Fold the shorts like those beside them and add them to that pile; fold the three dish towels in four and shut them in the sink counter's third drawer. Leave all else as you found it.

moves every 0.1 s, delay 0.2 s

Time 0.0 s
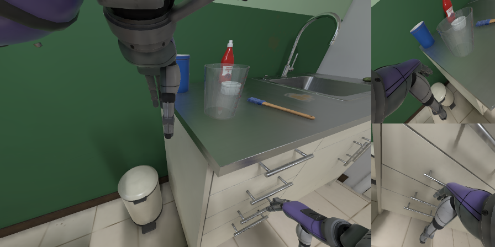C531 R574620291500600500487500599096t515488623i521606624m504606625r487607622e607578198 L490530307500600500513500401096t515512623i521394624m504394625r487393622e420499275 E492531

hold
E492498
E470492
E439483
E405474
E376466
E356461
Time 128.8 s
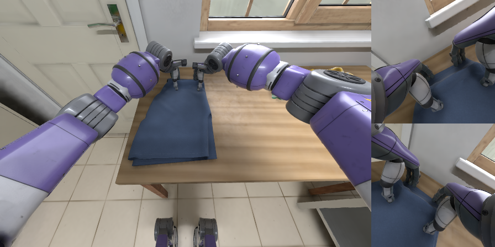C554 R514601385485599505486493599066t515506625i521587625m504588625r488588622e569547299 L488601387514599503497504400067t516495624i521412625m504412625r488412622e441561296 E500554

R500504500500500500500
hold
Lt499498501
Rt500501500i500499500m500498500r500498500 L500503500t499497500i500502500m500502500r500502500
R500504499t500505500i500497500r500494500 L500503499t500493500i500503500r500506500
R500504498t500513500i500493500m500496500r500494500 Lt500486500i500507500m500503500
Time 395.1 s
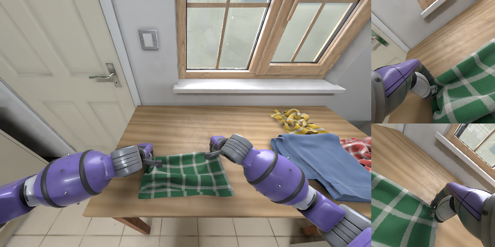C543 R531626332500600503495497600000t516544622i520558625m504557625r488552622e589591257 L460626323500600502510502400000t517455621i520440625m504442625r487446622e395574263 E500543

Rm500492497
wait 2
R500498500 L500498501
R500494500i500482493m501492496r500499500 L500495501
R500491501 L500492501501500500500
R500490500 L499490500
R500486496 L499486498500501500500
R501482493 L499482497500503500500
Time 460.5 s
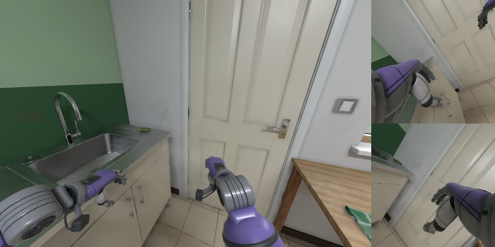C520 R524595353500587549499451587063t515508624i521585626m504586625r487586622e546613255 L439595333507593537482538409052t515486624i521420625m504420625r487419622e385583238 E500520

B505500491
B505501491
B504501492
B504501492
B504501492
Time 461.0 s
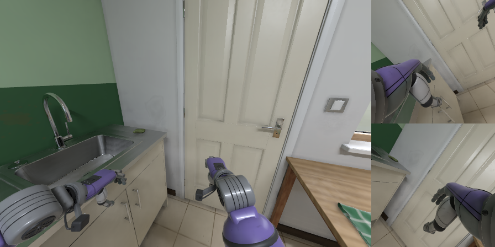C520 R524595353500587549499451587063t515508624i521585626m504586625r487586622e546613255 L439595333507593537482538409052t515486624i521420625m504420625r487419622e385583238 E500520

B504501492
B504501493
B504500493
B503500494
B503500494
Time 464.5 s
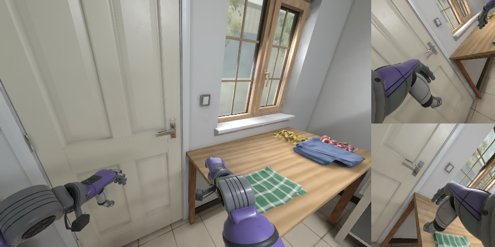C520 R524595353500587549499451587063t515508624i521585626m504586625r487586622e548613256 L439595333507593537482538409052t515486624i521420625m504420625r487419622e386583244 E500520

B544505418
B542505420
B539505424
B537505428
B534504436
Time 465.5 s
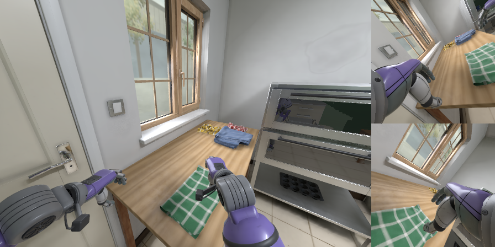C520 R524595353500587549499451587063t515508624i521585626m504586625r487586622e547613255 L439595333507593537482538409052t515486624i521420625m504420625r487419622e386582241 E500520

B513502473
B510502480
B506501488
hold
hold
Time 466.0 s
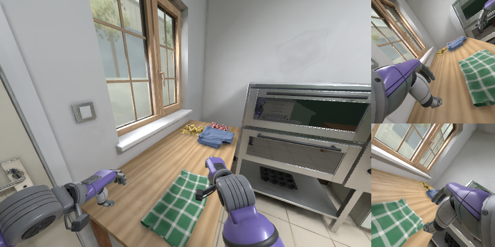C520 R524595353500587549499451587063t515508624i521585626m504586625r487586622e546613255 L439595333507593537482538409052t515486624i521420625m504420625r487419622e385583238 E500520

hold
hold
hold
E500503
E500520
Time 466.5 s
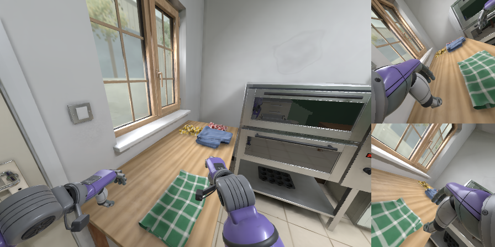C520 R524595353500587549499451587063t515508624i521585626m504586625r487586622e546613255 L439595333508593537482538409052t515486624i521420625m504420625r487419622e385583238 E500520

E500548
E500571
E500576
E500556
hold
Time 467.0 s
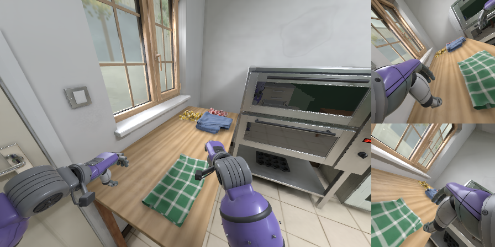C531 R524591354500587549499451587063t515508624i521585626m504586625r487586622e546609256 L439591334507593537482538409052t515486624i521420625m504420625r487419622e385578238 E500531

hold
hold
hold
hold
hold
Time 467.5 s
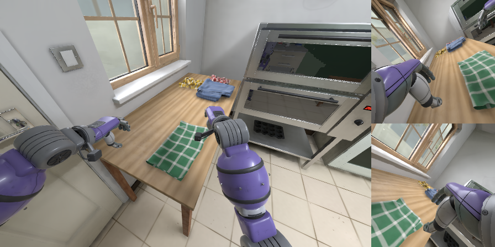C540 R524588355500587549499451587063t515508624i521585626m504586625r487586622e546606257 L439588334507593537482538409052t515486624i521420625m504420625r487419622e385575239 E500540

R497505500497502502500m500499500r500499500e502498504 L510506509497503500500t500501500i500499500
R494511500493505504500t500501500i500499500e503497507 L519512518494507500500m500499500r500499500
R493513501491506504500e504495510 L524514523493509500500
R493513501491505504500e504495510 L524513522493509500500t500501500i500499500
R493513500492505504500e504495510 L524513521493509499500
R493513500492506505500i500501500e504495510 L524513521493508499500t500501500i500499500m500499500r500499500
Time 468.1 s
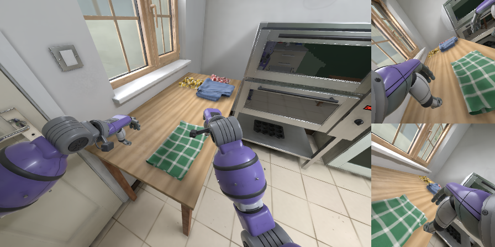C540 R521593355498592539508461592061t515509624i521585626m504585625r487586622e547604260 L448593342511596527472529409053t515487624i521419625m504419625r487418622e392579251 E500540

R493512501492506505500i500499500e504494511 L524513522493508500500
R493513501491505504500i500501500r500499500e504493511 L525513523493508500500t500501500i500499500m500499500
R493513500491505504500t501505500i500498500m500499500e504493511 L524514522493508500500
R492513500492505505500t500501500i500499500e504493511 L524513521493509499500t500501500i500499500m500499500r500499500
R493512500492506505500t500504500m500499500e504493510 L523513521493509499500
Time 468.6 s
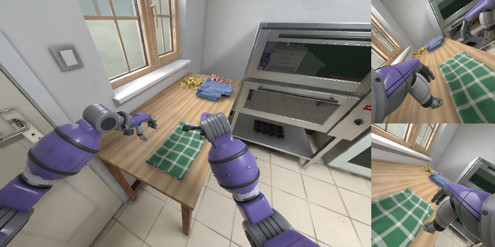C540 R517600354494597525520477595060t515510624i521585626m504585625r487585622e549601266 L461601354514598512458517411055t515488624i521418625m504418625r487418622e404580268 E500540

R494513500491506504500t500499500r500499500e503492511 L524513522493508500500t500501500i500499500m500499500
R494513501492505504500e503492511 L524514522493508500500t500501500
R493514501493505504500e503493509 L523515520494508500500
R493515502495503503500e505494507 L520515515
R493516503e508496505 L515516508499501500500
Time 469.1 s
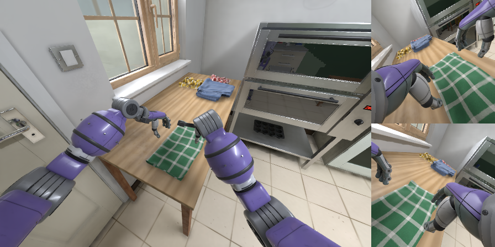C540 R513608354487599510532494594058t515511624i521584626m504584625r487584622e551597271 L475609365515599495443505418057t515489624i521417625m504417625r487417622e419577282 E500540

R493516503e510497504 L512518504
R493517503e509496504 L513518504
R493517504e508495504 L514517504
R494517503e507495504 L512517504
R496514502e504498502 L507515502
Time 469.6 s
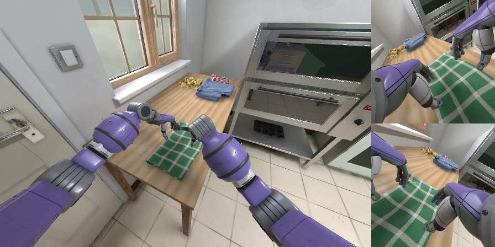C540 R509617356487599510532495595058t515511624i521584626m504584625r487584622e555595274 L482618368516599494443504418058t515490624i521417625m504417625r487417622e428579285 E500540

R499511501 L503511500
R499510500 L500509500
R500510499 L499509500
R500509500 L500510500
R500509500 L500509500
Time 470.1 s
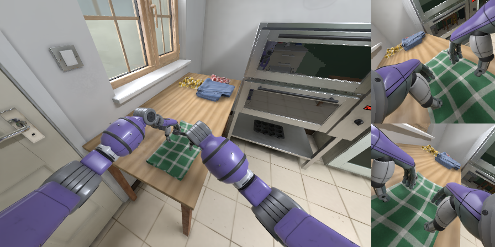C540 R508623356487599510532495595058t515511624i521584626m504584625r487584622e556595273 L484624368515599495443504418058t515490624i521417625m504417625r487417622e430580285 E500540

R500506500 L500506500
hold
R500500500
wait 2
R500501500 L500501500
hold
R500501500 L500501500
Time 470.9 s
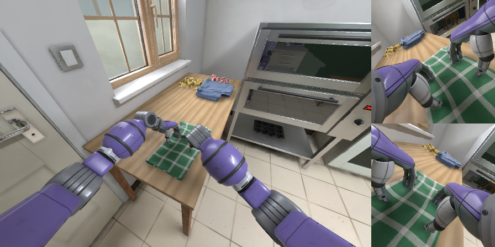C540 R508625356487599510532495595058t515511624i521584626m504584625r487584622e556595272 L484626368515599495443504418058t515490624i521417625m504417625r487417622e431581284 E500540

hold
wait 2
R500501500 L500501500
R500502500 L500502500
hold
hold
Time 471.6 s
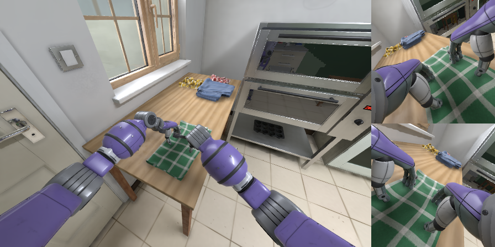C540 R508626356487599510532495595058t515511624i521584626m504584625r487584622e556596272 L484627368515599495443504418058t515490624i521417625m504417625r487417622e431581284 E500540

hold
R500501500
R500502500
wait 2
Rt500501500r500496500 Lt500497500i500502500m500501500r500505500
Rt500510500i499496500m500497500r500495500 Lt500490500i500505500m500503500
Rt501520497i499490499m500494499 L500501500501500499500t501480498i500511499m500506499r500505500
Rt502531494i499483498m500490499r500497500 Lt502470494i499516498m501509498r500503500
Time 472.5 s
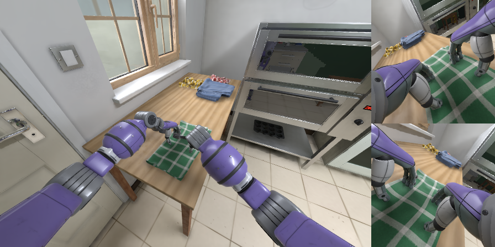C540 R508627356487599510532495595056t515512624i521583626m504583625r487581622e556596272 L484627368515599494443504418054t515488624i521419625m504418625r487420622e431581285 E500540

Rt502527493i500483497m500489498r500495500 Lt502474493i499515497m501510498r500505500
R500500500501500500500t501514497m500490499r500491500 Lt501488497i500509499m500509500r500508500
Rt500500501i500496500m500493500r500490500 L500500500t499501501i500503500r500509500
Rt499494503i500500501r500491500 Lt499507503i500499501r500507500
Rt499491503i500503501m500500501r500497500 Lt499509503i500497501m500500501r500502500
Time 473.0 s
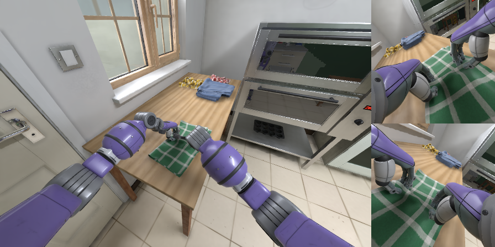C540 R508627356487599510532494595010t517541620i520563623m504568624r487570622e556596272 L484627368516599495443505418012t516461620i520436623m504431624r487431622e431582284 E500540

R500501500t499487503i500505501m500502501r500501500 L500500500501500500500t499511504i501495502m500498501r500499500
Rt499486503i500506501m500503501r500503500 Lt499512503i501494502r500497500
R500501500501500499500t499491502i500503501m500500501r500501500 Lt499508502i500498501m500500501r500499500
L500501500t500506501m500501500
Rt500500501i500499501m500498501r500498500 Lt500501501i500503500m500503500r500503500
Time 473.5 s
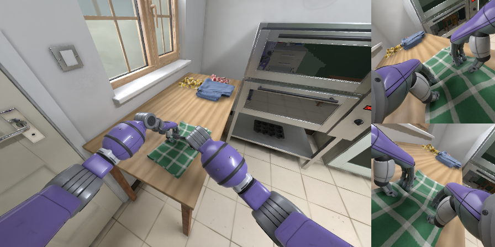C540 R508627356487599511532493594028t515527624i521569625m504569625r487570622e556596272 L484627368516599496443506418028t515473624i521430626m504430625r487430622e431582284 E500540

Rt500503500i500499500m500499500r500495500 Lt500497500m500501500r500506500
Rt501512497i500494498m500497498r500495500 L500501500500500499500t501490498i500506499m500502499
Rt502523493i500487496m500493497r500495500 Lt501481494i500511497m500505498r500505500
Rt502525491i500486496m500492498 Lt502475491i499514495m500508497
Rt502518493i500490497 L500500500501500500500t502480492i499512496m500507498r500503500
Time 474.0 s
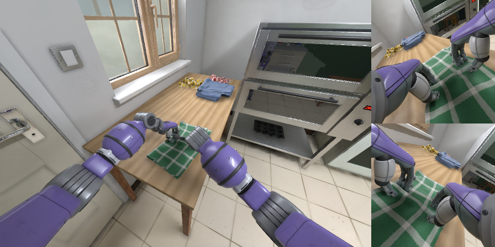C540 R509627356488599511532493594011t516538621i521563623m504565624r487565622e556596272 L484627368517598496444507418013t516464622i521438624m504434624r487436622e430582284 E500540

R500500500501500500500t501512495i500492498m500495499r500497500 Lt502487495i499508497m500506499r500503500
Rt501512495i500490497m500496499r500497500 Lt502487494i500510497
Rt501513494i499489497m500496499r500496500 Lt502486494i500511497m501505499r500502500
Rt501514493i499488496m500496499r500496500 Lt502485493i500512496m501506498r500503500
Ri499487496 Lt502484493i500513496m500507498
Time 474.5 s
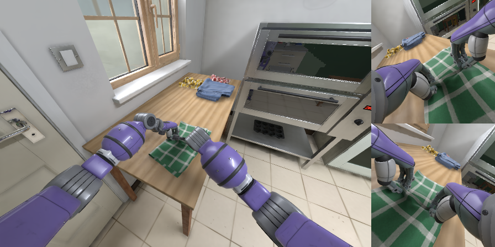C540 R509627356488598512532492594000t517546620i521560624m504558623r487561622e556596271 L484627368517599497444507418000t516456620i521442624m504439624r487440622e430582283 E500540

Rt502515493m500496499r500497500 Lr500502500
Ri500486495 L500501500501500499500t502483492i499514495r500502500
R500501499501500500500t502516493m500496499 Lt502482492m501507498
Rt502517492i499486495m500496499r500498499 Li499514494r500502500
R500501500 Li499515494m501508497
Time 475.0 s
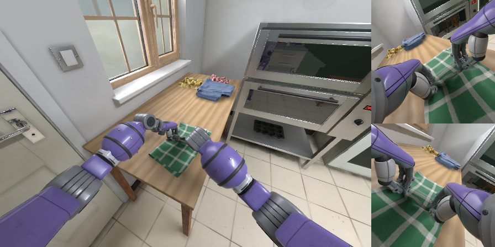C540 R508627356488598513532492594000t517546620i522559624m504556623r487557622e557596271 L484627368518598498444509418000t516456621i521442624m504440624r487444622e430583283 E500540

Ri498485495m500495499r500498500 Lt502481491
Rr500498500
Rt502518491i499484494
Ri500484494m501495498r500498500 Lr500501500
hold
Rt502519491
Rt502519491
Ri498484494m500495498r500498500
hold
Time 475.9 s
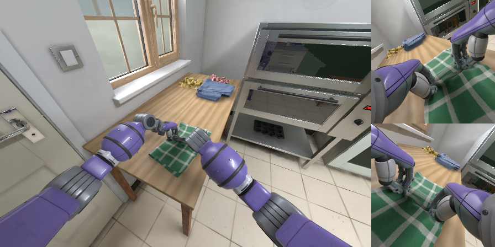C540 R508627356488598513532491594000t516546621i521559625m504555624r487554622e557596271 L484627368518598498444509418000t516455621i520442625m505441625r487446622e430583283 E500540

Rt502519490
R500498500i499483493m500494497 L499498500
R500494500 L499494500
R500491500 L500491501
R500489500t503520490 L500489501t502481491i500516494m500508497
R500484500 L500483500
R500478500 L500478500
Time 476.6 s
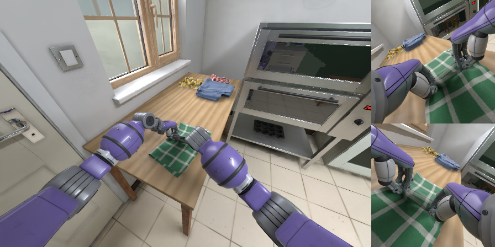C540 R508624356488598513532491594000t516546621i520559625m504554624r487553622e557596272 L484624368518598498444508418000t516455621i520441625m505441625r487446622e429582283 E500540

R500474500 L500474500t502480490i498517493r500501500
R500474500e501491511 L500475500m500508496
R500474500e501490512 L500475500
R500475500e504487513 L500475500
R500474501e506485515 L500475500
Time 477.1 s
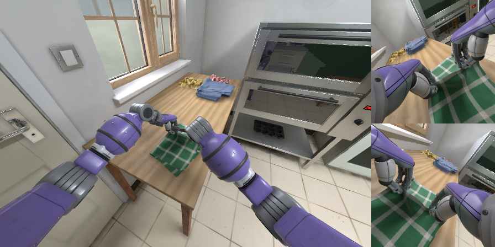C540 R508612356488598513532491594000t516546621i520559625m504555624r487553622e557592276 L484612368518598498444509418000t516456621i520442625m504442625r487447622e427578285 E500540

R500474500e504486513 L500475500
R500473500e500488512 L500474500
R500471500e502484514 L500470501
R500471500e505480516 L500470500
R501471500e503481514 L500470500
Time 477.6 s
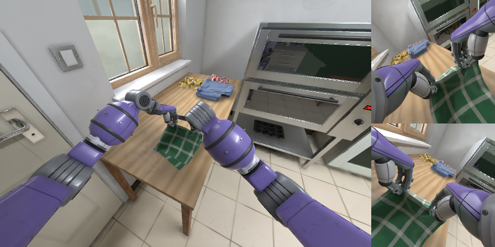C540 R508598356488598513532491594000t516546621i520559625m504554624r487553622e559585283 L484598368518598498444509418000t516456621i520441625m504442625r487447622e426573288 E500540

R501471500 L500472500
R500470500 L500471501
R499471500e499481513 L500471500
R500473500e504477513 L500473500
R501483500e504483509 L500482500
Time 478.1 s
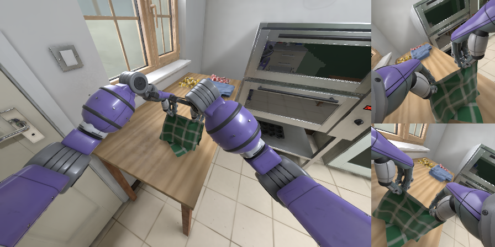C540 R508581356488598513532491594000t516546621i520559625m504555624r487553622e559576290 L484581368518598498444509418000t516456621i520441625m504442625r487447622e426566292 E500540

R500493500
hold
hold
hold
hold
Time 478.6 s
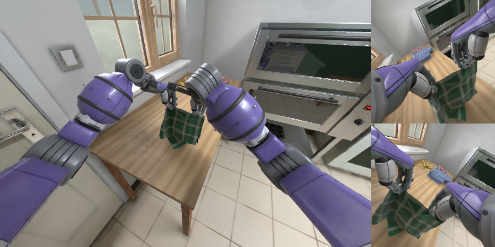C540 R508576356488598513532491594000t516546621i520559625m504555624r487553622e560572292 L484577368518598498444508418000t516456621i520441625m504442625r487447622e426564293 E500540

hold
hold
hold
hold
hold
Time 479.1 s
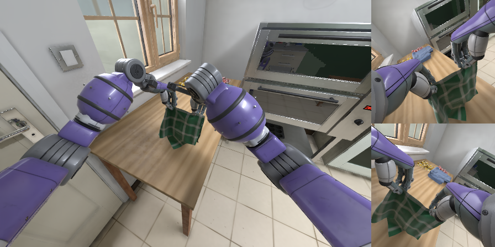C540 R508576356488598513532491594000t516546621i520559625m504555624r487553622e560572292 L484577368518598498444509418000t516456621i520441625m504442625r487447622e426564293 E500540

hold
hold
hold
hold
hold
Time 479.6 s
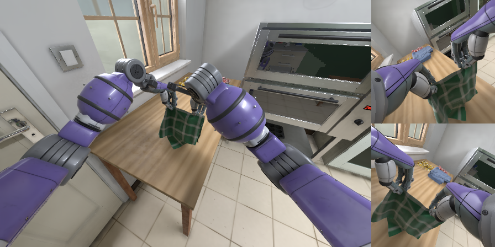C540 R508576356488598513532491594000t516546621i520559625m504555624r487553622e560572292 L484577368518598498444508418000t516456621i520441625m504442625r487447622e426564293 E500540

R501495500501500502500 L501493499501500503500
R501491499502500504500 L501485499502500505500
R502489498503501506500 L502481498503500506500
R502489498503501506500 L502482498503500505500
R501488499503500506500 L502482498503500506500
R501490499503499506500 L502483499503500506500
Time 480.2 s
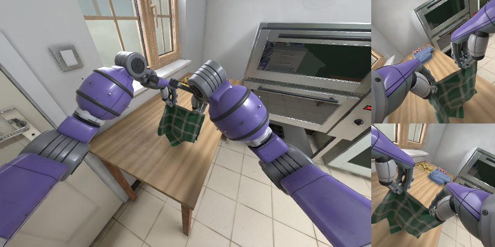C540 R509573356482597517533490594000t516546621i520559625m504555624r487553622e562572291 L484571367511599501443507418000t516456621i520441625m504442625r487447622e426560295 E500540

R501495498504500508500 L502485498504500508500
R500499498505500510500 L503487497506500511500
R500502499506500511500 L504488497506500512500
R500503499507500512500 L504489497506500512500
R500503499507500513500 L503489497506500512500
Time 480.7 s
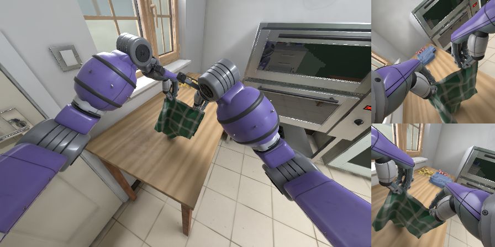C540 R508569355468592523534488593000t516546621i520559625m504554624r487553622e565577287 L485563367496600509442505419000t516456621i520441625m504442625r487447622e428554297 E500540

R500503499506500512500 L503490496506501512500
R499505499506500511500 L504492497506501512500
R498507500506500512500 L504495497506500512500
R497508500506500512500 L504497497506500512500
R497509500506500512500e505517480 L504497497507500512500
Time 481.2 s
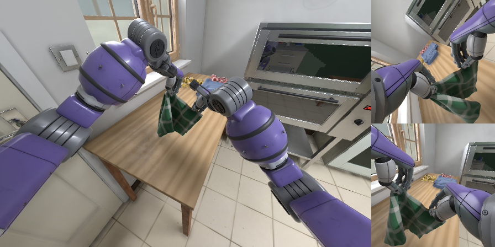C540 R507571355447578534537485591000t516546621i520559625m504555624r487553622e568587279 L486558365473594521441501419000t516456621i520442625m504442625r487447622e431549299 E500540

R497509501507501512500e505516480 L504497497507500512500
R497509501507501512500e502516480 L504497497506500512500
R496509501506500512500e498516480 L504498497505500512500
R495508502506500512500 L503499498505500511500
R494509502506500511500 L503501498506500511500
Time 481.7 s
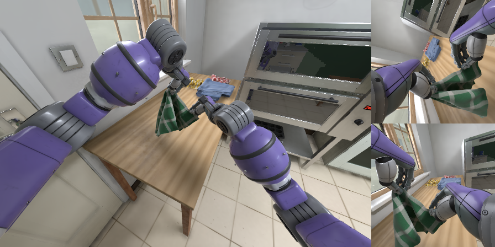C540 R505575356434562542541483590000t516546621i520559625m504554624r487553622e569595268 L487556364455584531441498419000t516456621i520442625m504442625r487447622e434546300 E500540

R493510502506500511500 L503501497506500511500
R494509502506500511500 L503500497506500511500
R495509502506500511500 L502500498505500510500
R497506501 L501500499503500507500
R498502500501500503500
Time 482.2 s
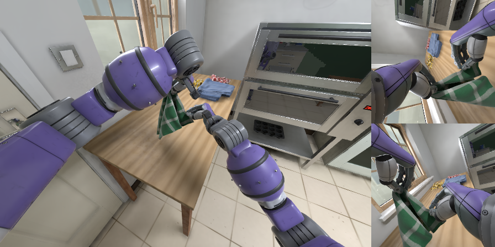C540 R501579357422540548545482588000t516547621i520559625m504554624r487553622e565602259 L488556363438568540442495419000t516456621i520442625m504442625r487447622e437545301 E500540

L500500500
hold
hold
hold
hold
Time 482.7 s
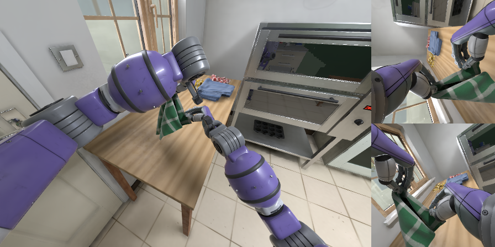C540 R501579357421538548545483588000t516547621i520559625m504554624r487553622e564603258 L488556363437566540442494419000t516456621i520442625m504442625r487447622e437544301 E500540

hold
hold
hold
hold
hold
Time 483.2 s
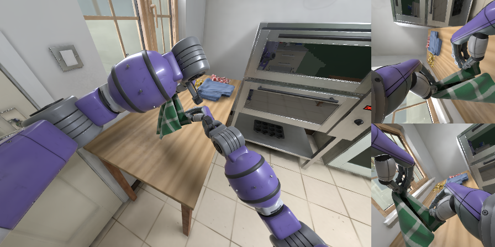C540 R501579357421538548545483588000t516547621i520559625m504554624r487553622e564603258 L488556363437566540442494419000t516456621i520442625m504442625r487447622e437544301 E500540

hold
hold
hold
hold
hold
